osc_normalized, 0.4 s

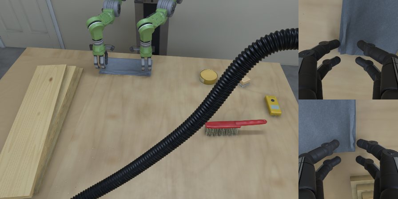R 639 -228 919, 1 1 -100, 100 0 1, 31, tips 19 -23 147, 18 23 146, -18 23 147, -18 -23 147. L 627 34 919, 0 0 -100, -99 -16 0, 30, tips 18 23 146, 18 -23 147, -18 -23 146, -18 23 147. Camera 1725 173 1784, -69 -8 -72, -11 99 0

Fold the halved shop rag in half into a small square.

[-0.154, -0.258, 0.228, -0.001, 0.006, 0.000, 0.52, 0.000, 0.000, 0.000, 0.000, 0.000, 0.000, 0.000, 0.000, 0.000, 0.000, 0.000, 0.000, -0.072, 0.016, 0.018, 0.000, -0.005, 0.708, 0.52, 0.000, 0.000, 0.000, 0.000, 0.000, 0.000, 0.000, 0.000, 0.000, 0.000, 0.000, 0.000]
